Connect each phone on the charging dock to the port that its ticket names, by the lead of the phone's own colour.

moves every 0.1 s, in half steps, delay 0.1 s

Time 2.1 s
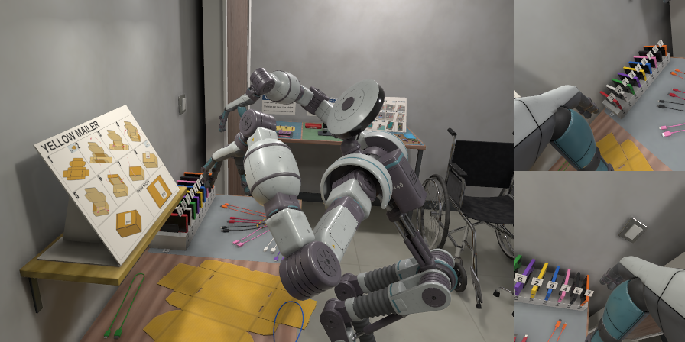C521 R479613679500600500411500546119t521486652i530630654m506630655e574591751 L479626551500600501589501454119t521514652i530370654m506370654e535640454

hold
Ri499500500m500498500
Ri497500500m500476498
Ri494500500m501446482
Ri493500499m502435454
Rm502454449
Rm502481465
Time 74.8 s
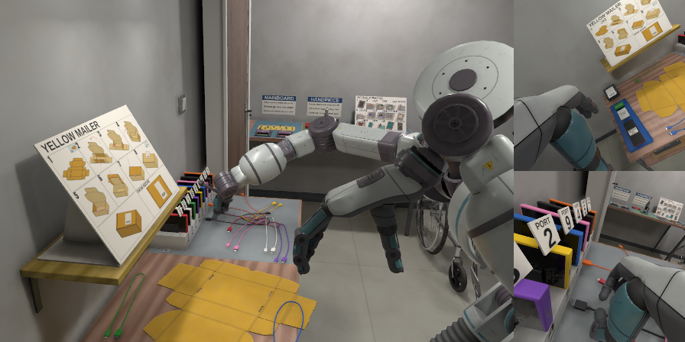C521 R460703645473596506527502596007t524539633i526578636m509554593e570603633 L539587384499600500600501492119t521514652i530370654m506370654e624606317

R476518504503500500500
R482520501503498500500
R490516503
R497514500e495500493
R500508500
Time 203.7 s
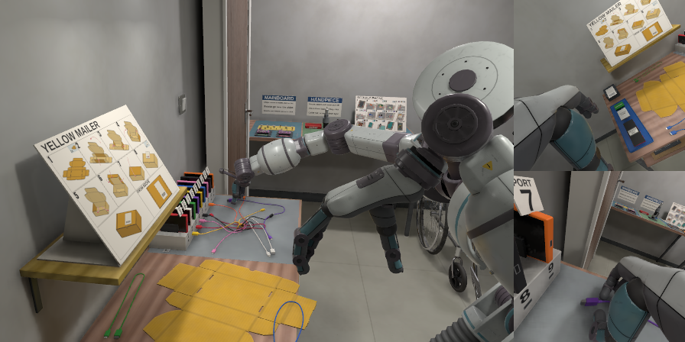C521 R478708695478598503520502598010t524537633i526580635m509554593e589608646 L539588384499600500600501493119t521514652i530370654m506370654e624606317

R483492502501476506500
R483492499500480503500
R487496490500486500500
R495498486
R501500483
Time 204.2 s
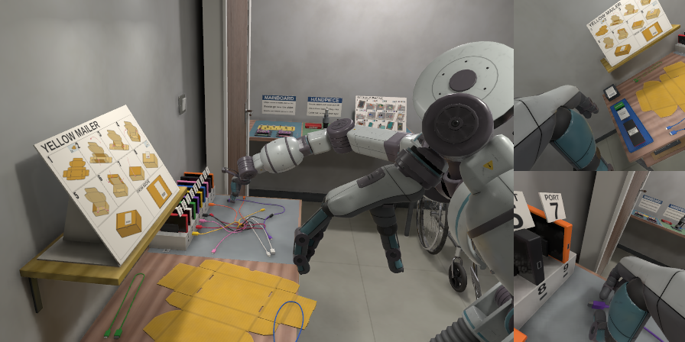C521 R474706696476597498500502600010t524537633i526580635m509554593e591608647 L539588384499600500600501493119t521514652i530370654m506370654e624606317

R505500484499500502500
R505500487
R504500488
R503498492
R503496500
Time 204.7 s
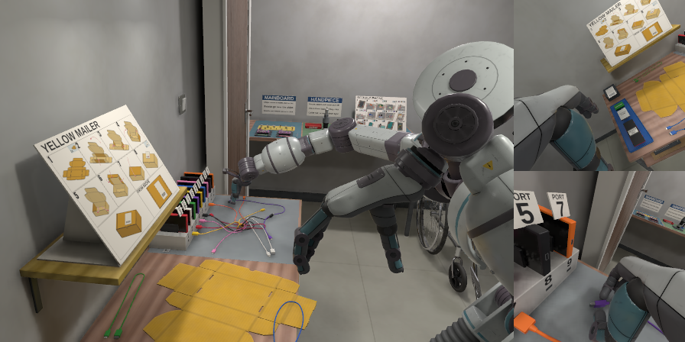C521 R474706691476597498499502600010t524537633i526580635m509554593e593607648 L539588384499600500600501492119t521514652i530370654m506370654e624606317

R508490509
R515486517
R525484520
R532486520
R530490516
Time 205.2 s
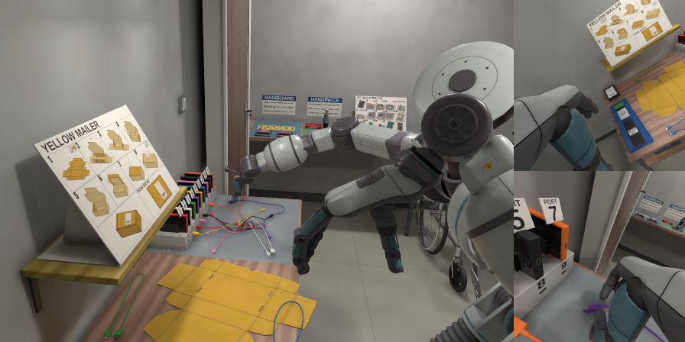C521 R477703694476597498498502600010t524537633i526580635m509554593e597606650 L539588384500600500600501493119t521514652i530370654m506370654e624606317

R526494513
R515496507
hold
hold
hold
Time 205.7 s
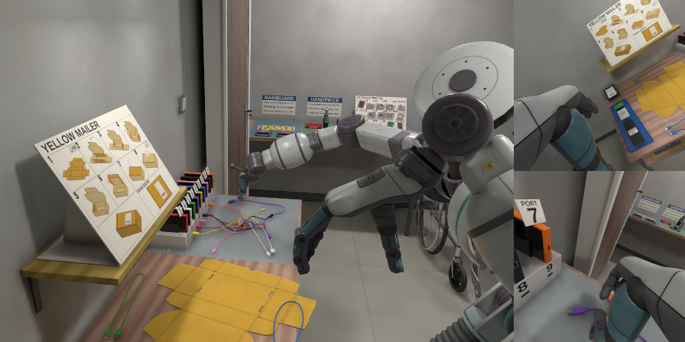C521 R483701696476597498498502600010t524537633i526580635m509554593e603605653 L539588384499600500600501493119t521514652i530370654m506370654e624606317

R498502496500492500500
R492502491500484500500
R487502485500476500500e506494502
R480500480500468500500e506492502
R479500478500464500500
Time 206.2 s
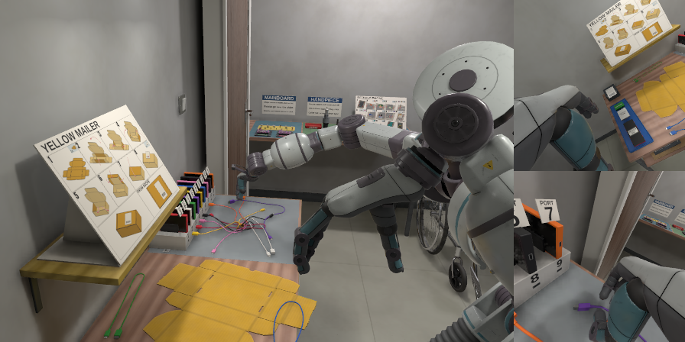C521 R481702694477597495486502599010t524537633i526580635m509554593e603604653 L539587384499600500600501493119t521514652i530370654m506370654e624606317

R480504480500466500500
R484508485502474501500
R489512489502482501500
R493512489499490502500
R497512490497494500500
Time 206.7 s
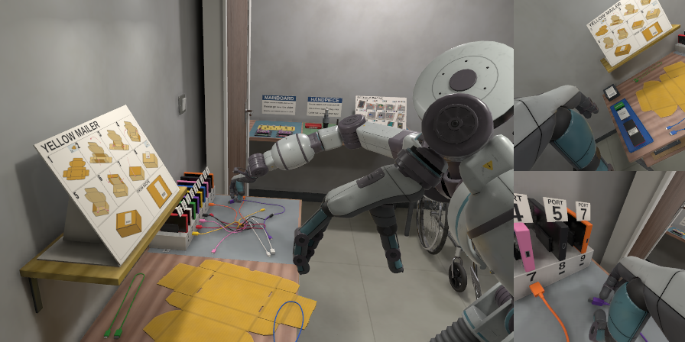C521 R477704689479597490462501593010t524537633i526580635m509554593e604604653 L539588384499600500600501493119t521514652i530370654m506370654e624606317

R501506488
R506502489
R510502487i500500501
R510504487
R507508488500500500500
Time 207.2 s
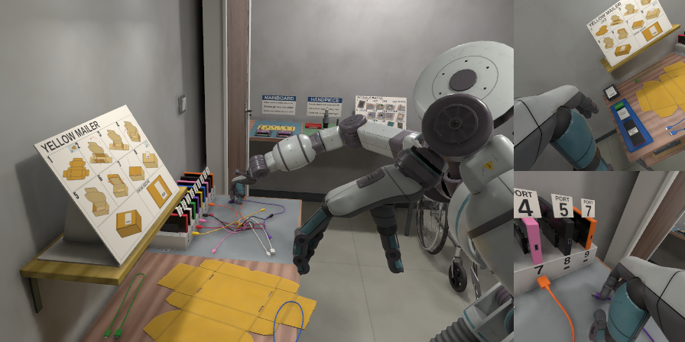C521 R478705686479597489461502592010t524537633i526580635m509554593e605605654 L539588384499600500600501492119t521514652i530370654m506370654e624606317

R506510489
R506510492
R507508495
R506502502498502499500
R507494511498506499500
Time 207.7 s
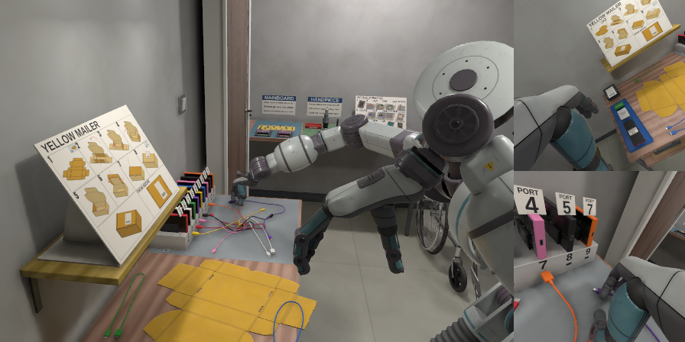C521 R479705684478597489461501592010t524537633i526580635m509554593e607605654 L539588384499600501600501493119t521514652i530370654m506370654e624606317

R508488522498508499500
R511482529500506500500
R513484535500504500500
R514488537500504500500
R513492533500504500500
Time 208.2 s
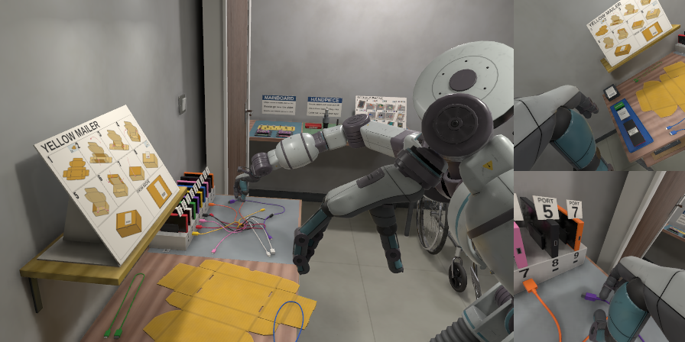C521 R482702691478597490466502594010t524537633i526580636m509554593e609604655 L539588384499600500600501492119t521514652i530370654m506370654e624606317

R509496525500504500500
R505498514
hold
hold
R495500496
R489500491500498500500
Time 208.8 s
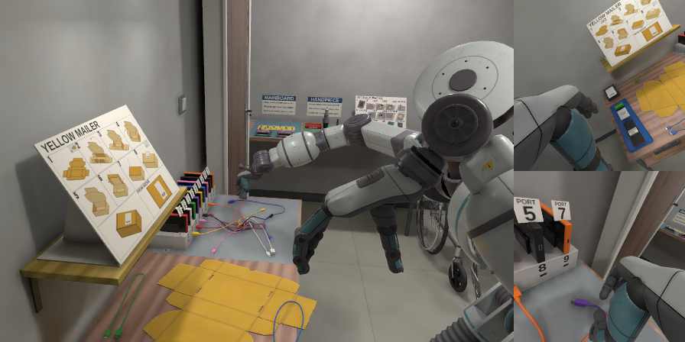C521 R483701695478597490468502595010t524537633i526580636m509554593e610604655 L539588384499600500600501493119t521514652i530370654m506370654e624606317

R481502485500496500500
R476504482500496500500e478496493
R473506479500496500500
R475506480502494501500
R484510488
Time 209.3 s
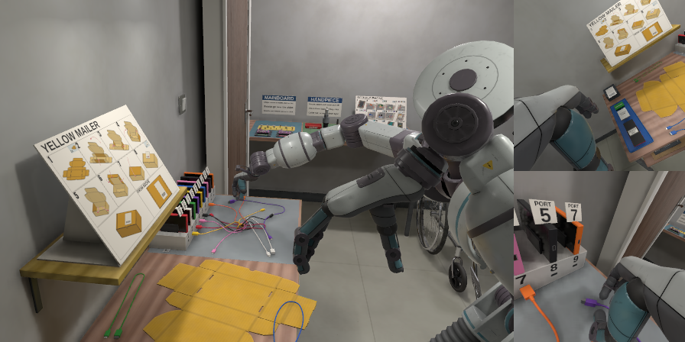C521 R479702691478597490465502594010t524537633i526580636m509554593e606604654 L539587384499600500600501493119t521514652i530370654m506370654e624606317

R489512494500496500500
R494514495500496500500
R497512498500496500500
R498508499
hold
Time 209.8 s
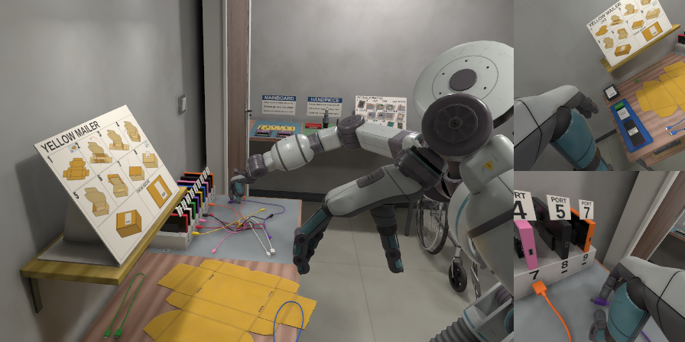C521 R476704689478597489461501592010t524537633i526580635m509554593e603605653 L539588384499600500600501492119t521514652i530370654m506370654e624606317

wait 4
Ri499501501
hold
R502504497
R506504492
R509506489i499501501
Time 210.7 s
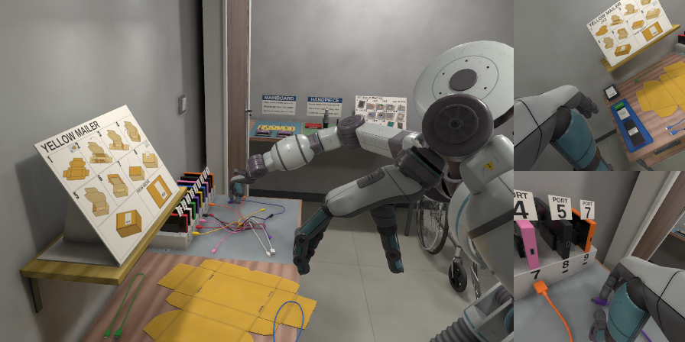C521 R476705689478597489461501592010t524537633i526580635m509554593e603605653 L539588384499600500600501493119t521514652i530370654m506370654e624606317

R510506487
R510508487
R510510485
R510514487
R509516489
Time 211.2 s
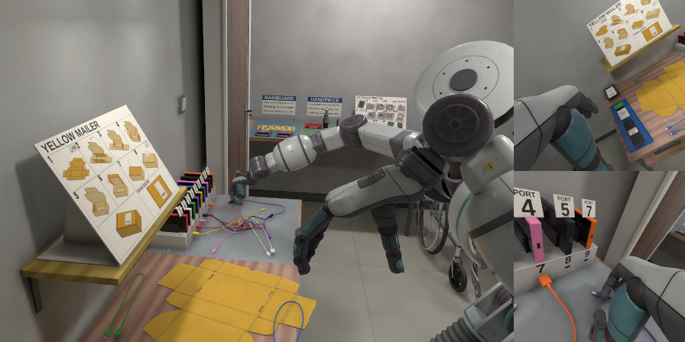C521 R478705685478597490461501592010t524537633i526580635m509554593e605605654 L539588384499600501600501493119t521514652i530370654m506370654e624606317

hold
R504512498
R503512500
hold
hold
R500508503497504498500i499501502
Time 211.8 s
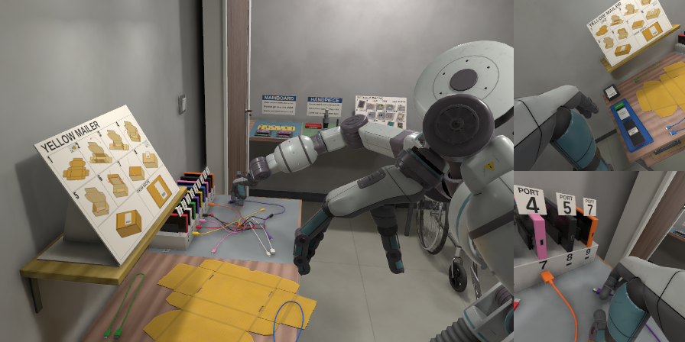C521 R479705684478597490461500592010t524537633i526580635m509554593e606605654 L539588384499600501600501493119t521514652i530370654m506370654e624606317

R498504509495508496500
R492502517495514496500
R489504524497518498500
R485506526498520499500
R485508529498520499500i499503501
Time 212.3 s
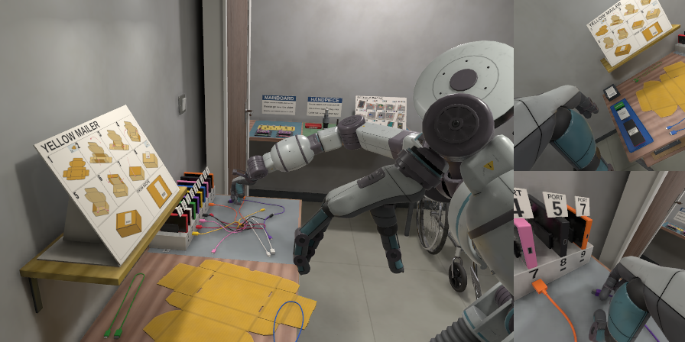C521 R477705687478597491470502595009t524537633i526578636m509554593e603605653 L539588384499600500600501493119t521514652i530370654m506370654e624606317

R485510526500518500500
R488514521500514500500i499504501
R491514518498512499500
R491516518498508499500i499505502
R491516518i498507503
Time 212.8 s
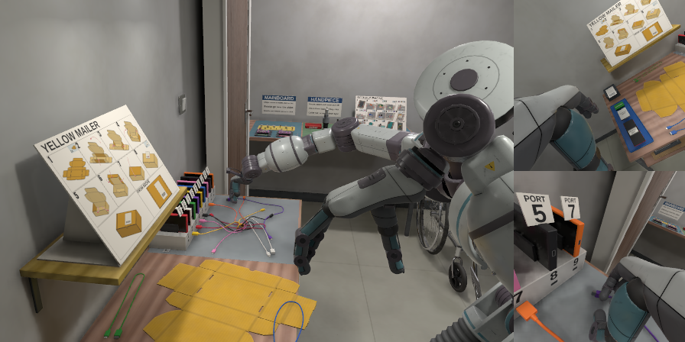C521 R474705693477597494483502599009t524537633i527577634m509554593e596607650 L539588384499600501600501493119t521514652i530370654m506370654e624606317

R492516517
R492516517i498508504
R492516517i498509505
R492516514
R495518513i498508505
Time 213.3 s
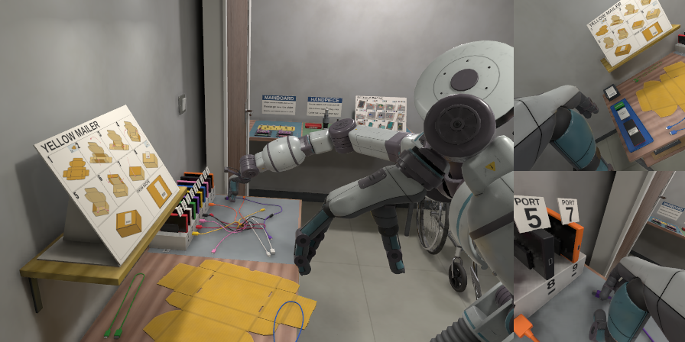C521 R471705696476597494484502599009t524537633i526578633m509554593e593608648 L539588383499600501600501493119t521514652i530370654m506370654e624606317

hold
R498518509i498509505
Ri498508505
hold
hold
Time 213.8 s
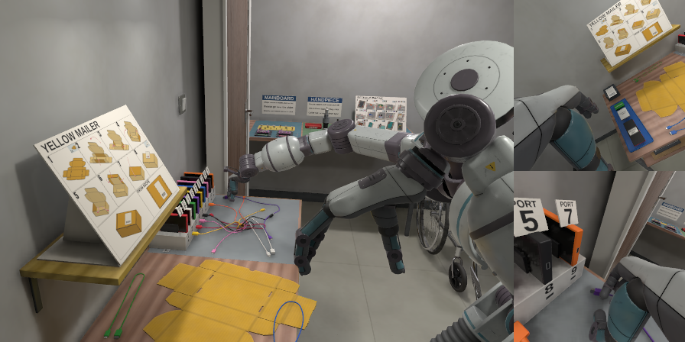C521 R471705698476597495484501599011t524537633i526581635m509554593e592609647 L539588383499600501600501492119t521514652i530370654m506370654e624606317

hold
Ri499505503
Ri499504503
hold
Ri499503502
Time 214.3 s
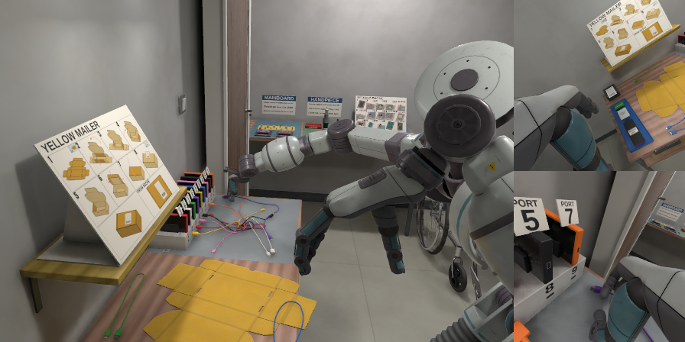C521 R471705697476597495484501599011t524537633i525582637m509554593e592609647 L539588383499600501600501493119t521514652i530370654m506370654e624606317

Ri500500501
R500512503i500499499
R502506501t500503498i501494497m500500499
R500496503497502498500t501510496i502489495m500500496
R502488507t502516493i503484493e497486500
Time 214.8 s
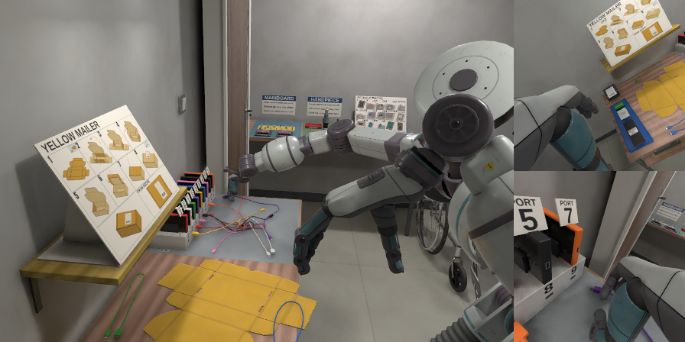C521 R471705698477597495484502599007t524538632i526577634m509554592e592608647 L539588384499600500600501492119t521514652i530370654m506370654e624606317

R506484518497506500500t502516493i503485493m500500496e499488502
R515490530497508500500t499493504i498508504m500500504
R518496539498510499500m500500503
R516500541500510500500m500500504
R513500535500510500500
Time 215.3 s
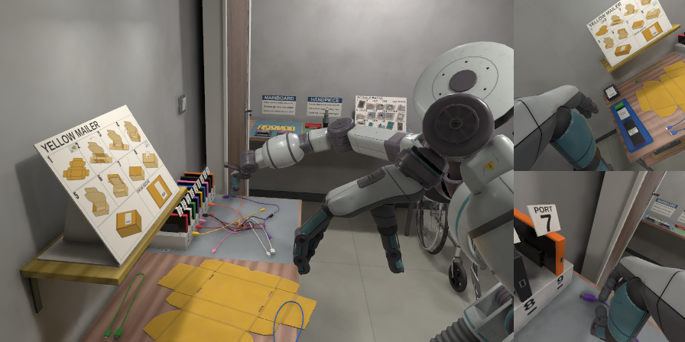C521 R473703704477597495490503599003t524541633i527576635m509554592e592607648 L539587384499600500600501493119t521514652i530370654m506370654e624606317

R512500530500508500500
R508498516
R505500507501502498500
hold
hold
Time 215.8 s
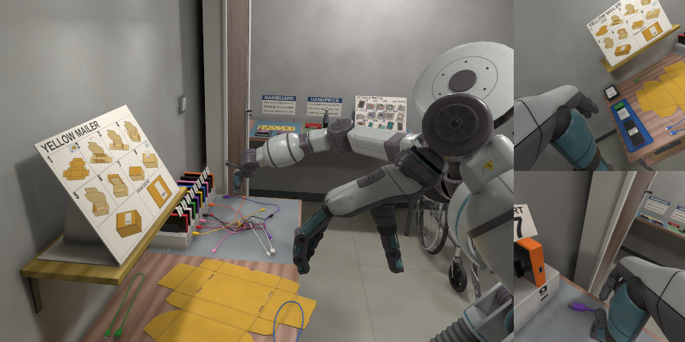C521 R476703710477597496495503600006t524539633i526577635m509554593e592608647 L539587384499600500600501493119t521514652i530370654m506370654e624606317

R496504499500498500500
R490508497502494501500
R482512494502492501500
R478516493502492501500
R481518495502494501500
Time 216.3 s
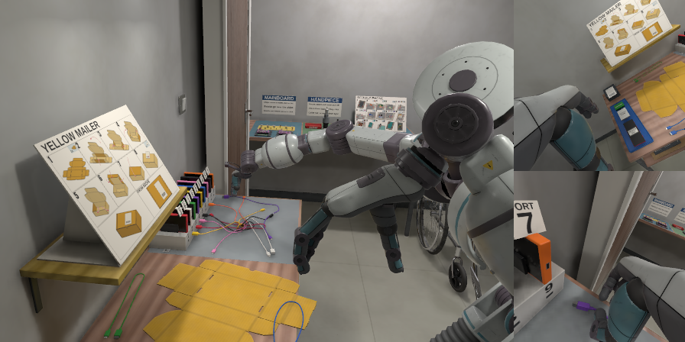C521 R473704709477597495491502600006t524539633i526577635m509554593e590609647 L539587384499600500600501493119t521514652i530370654m506370654e624606317

R490516497
R496512499
hold
R500504500
hold
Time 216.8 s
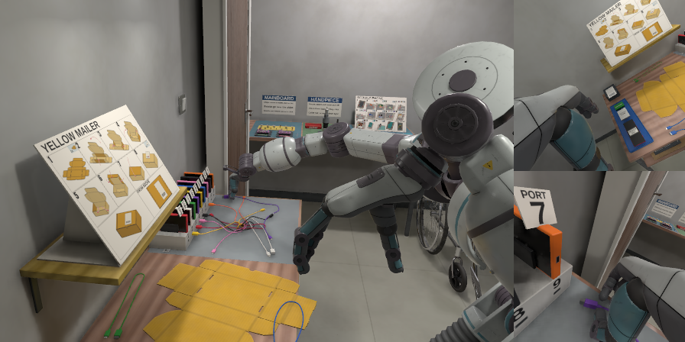C521 R471707708476597496489502599006t524539633i526577635m509554593e587611645 L539587384499600500600501492119t521514652i530370654m506370654e624606317

Rt500506500i500497501
Rt500507500i500495501
hold
Rt500504500i501494500
Ri501494500
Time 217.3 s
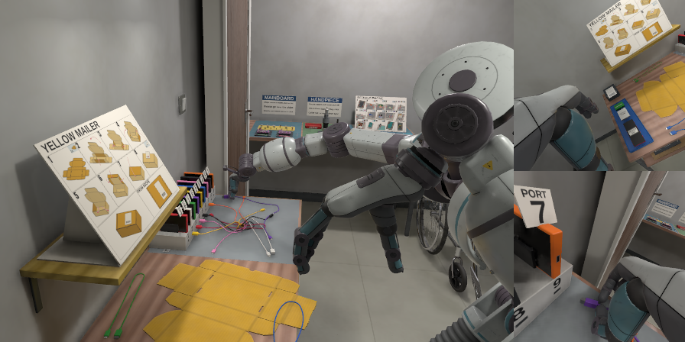C521 R471708708476597496489502599000t524546634i527573636m509554593e587611645 L539588384499600500600501493119t521514652i530370654m506370654e624606317

Rt500503500i501494500
Rt500504499i500496499
Rt501504497i501495497m500500499
Rt502514492i503485491m500500496
Rt504523485i505477484
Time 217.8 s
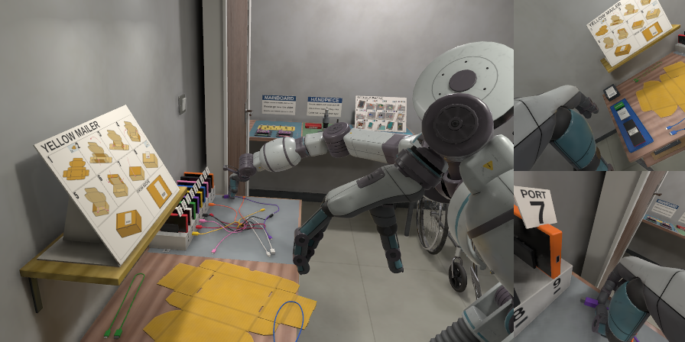C521 R471708708476597496489502599000t524547634i527568636m509554592e587611645 L539588384499600500600501493119t521514652i530370654m506370654e624606317

Rt504526484i505475482m500500496
Rt504523486i505478484m500500496
Rt504519489i504481487m500500496
R497502500i504480487m500500496
Rm500500496
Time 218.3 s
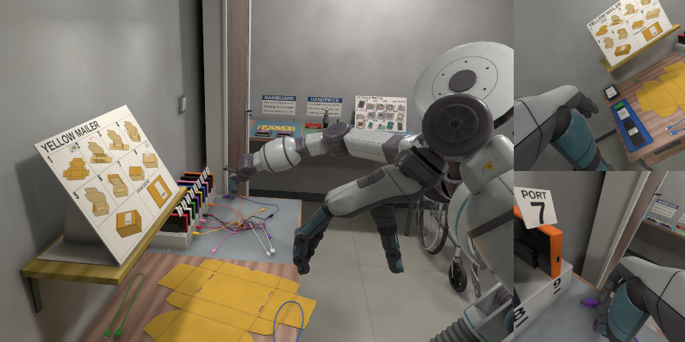C521 R471707708476597496489502599000t523548634i527568637m509555585e587611645 L539588384499600500600501493119t521514652i530370654m506370654e624606317

hold
R498494499t504521487i504478484m500500496
R500482500t505524485i505476482
R500472500t505525484i505475481m500501497
R502468501
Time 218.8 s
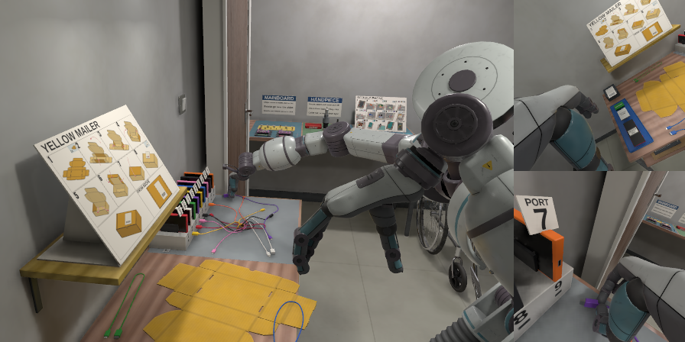C521 R471705708476597496489502599000t523548634i527568637m509555580e587611645 L539588384500600500600501493119t521514652i530370654m506370654e624606317

R500474500i506474481
R500486500i506474480
hold
Rt505523485i506477483
Rt504520488i505480486m500501499
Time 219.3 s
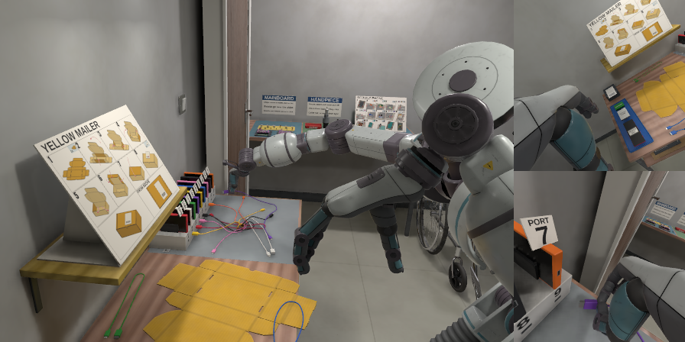C521 R471701708476597496489502599000t524551632i528564635m509556579e589608646 L539588384499600500600501493119t521514652i530370654m506370654e624606317

Rt503516491i504483489m500501497
Rt503513493i503487491
R499502494500504500500t502511495i502489493m500500499
R500502487498510499500m500500501
R497504475496520499500m500500502
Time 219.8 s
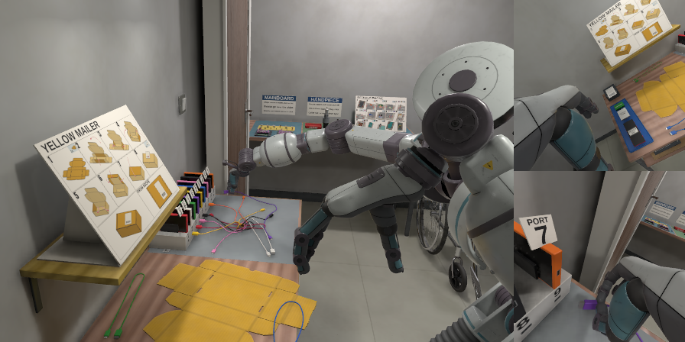C521 R471701707476597496491502600000t525550634i532565636m509556576e589608646 L539588384499600500600501492119t521514652i530370654m506370654e624606317

R497506465494530498500t500512493
R496510456494534495500t500513492i496489492
R495510455494534495500t500516490i496487491
R495512461492530497500t502518489i499483488m500499501
R495516471494526498500t504520487i503480485
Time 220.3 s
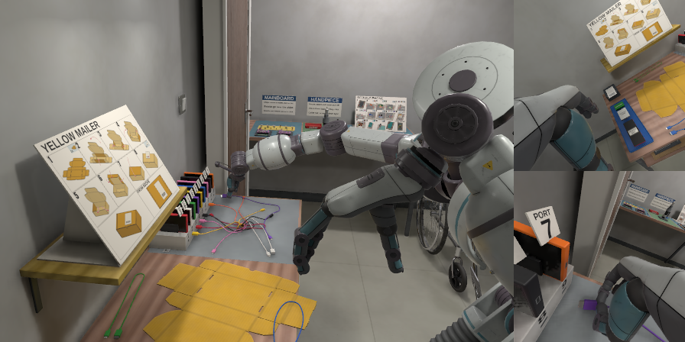C521 R470703698477597497518507598000t523550633i529565636m509556578e583609643 L539588384500600500600501493119t521514652i530370654m506370654e624606317

R496518482496522499500t504520488i504480486
R494518485497518500500t504516491i504484489m500501498
R497514490501514498500t503512493i502487492
R500510497505508497500i503488492m500500499
R500508503505504497500m500500501
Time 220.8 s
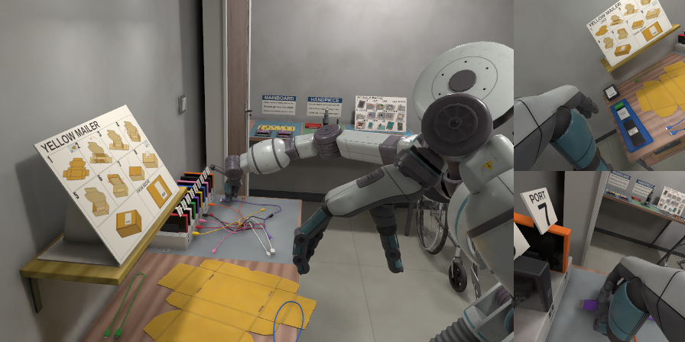C521 R469707694477597499534509594000t523550633i529565636m509557577e577612638 L539588384499600500600501493119t521514652i530370654m506370654e624606317

R501508506504504498500
Rm500500501
R500506500t504514493i503486491
R500504500501500498500
Rt504516491i504484489
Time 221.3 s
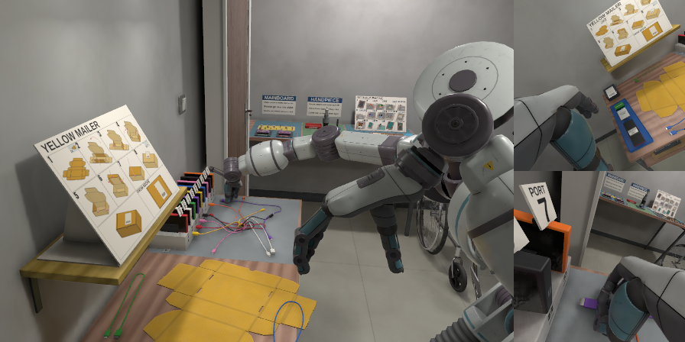C521 R469708695478598502536506593000t523549633i528565636m509556578e575613636 L539588384499600500600501492119t521514652i530370654m506370654e624606317

Rt504518489i504482487
Rt505521488i505480486
Rt505523486i505478484
R499502502t506525484i506476482
R500498500
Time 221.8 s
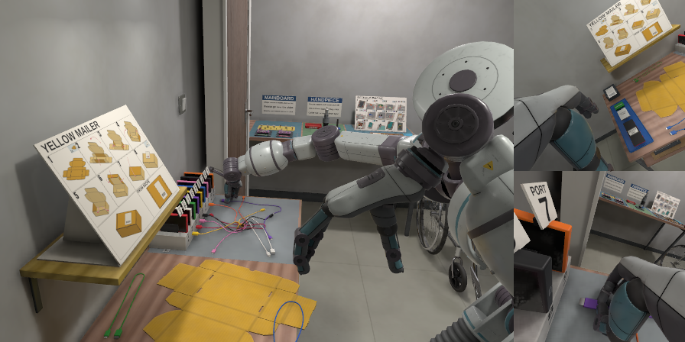C521 R469708695479598503536505593000t523550633i528565636m509556578e574613636 L539588384499600500600501493119t521514652i530370654m506370654e624606317

R498492499
R497482495499498502500t505521487i505479485e503482505
R491478483495496503500t504518490i504482488m500500498
R485480470492496504500t503514492i503486491m500501498
R480488467492494504500t503512494i503488493m500500499
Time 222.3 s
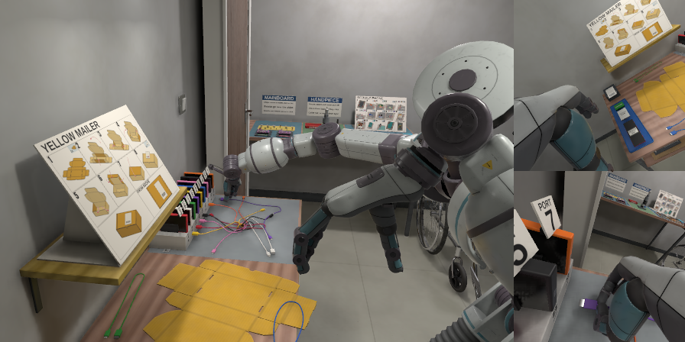C521 R468705692477597500534508594000t523550633i528565636m509556577e575610637 L539587384499600500600501493119t521514652i530370654m506370654e624606317

R476492469492494504500i503488492m500500501
R479496478492496504500
R483498489
R490500497m500499501
hold
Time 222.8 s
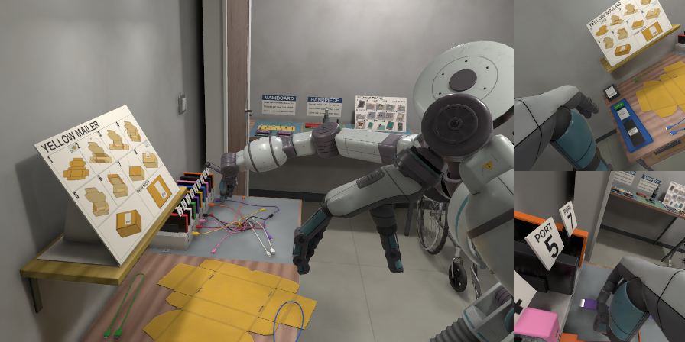C521 R463703687475597494531514594000t523550633i528565636m509557577e574609636 L539588384499600500600501493119t521514652i530370654m506370654e624606317

hold
hold
R500502503493500502500
R500502503486498505500
R502504507477498507500
